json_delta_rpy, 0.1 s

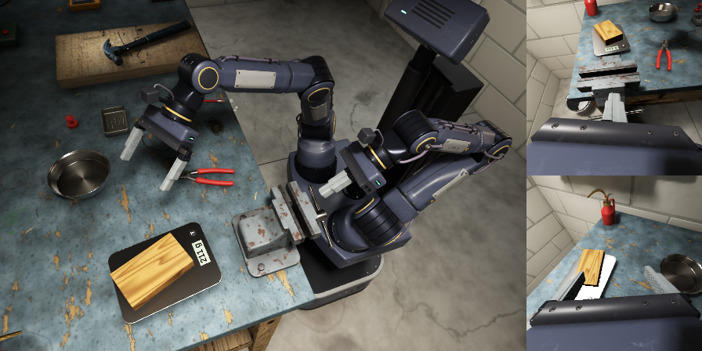R 628 37 199, 65 41 -64, 53 -85 0, 110. L 263 168 143, 76 0 -64, -13 -98 -16, 0. Camera 586 495 772, -26 -53 -81, -94 34 8

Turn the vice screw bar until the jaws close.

{"left": {"position": {"x": 0.1, "y": -1.7, "z": -10.9}}}
